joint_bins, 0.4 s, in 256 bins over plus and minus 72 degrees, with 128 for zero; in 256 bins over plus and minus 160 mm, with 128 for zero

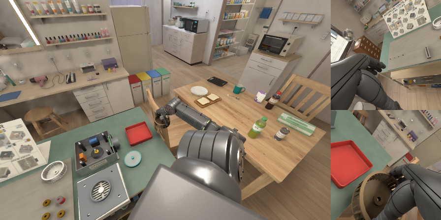R joints -26 45 32 99 44 -57 10, 374 -564 164, 0 0 -100, 92 -40 0, 81, tips 13 -17 100, 18 93 102, 3 93 103, -11 91 102, -24 87 86. L joints -57 73 75 129 79 -75 23, 384 414 421, 0 0 -100, -100 0 0, 81, tips 13 10 103, 18 -89 104, 3 -90 105, -11 -90 102, -24 -88 86. Torso joints 880. Base. Head -62 42. Camera 91 -75 757, 34 -66 -67, -89 -46 0

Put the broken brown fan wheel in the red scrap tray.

128 128 128 128 128 128 128 255 128 128 128 128 128 128 129 127 128 128 128 128 128 128 128 128 128 128 128 128 128 128 255 128 128 128 128 128 128 128 128 128 128 128 128 128 128 128 128 129 127 125 128 128
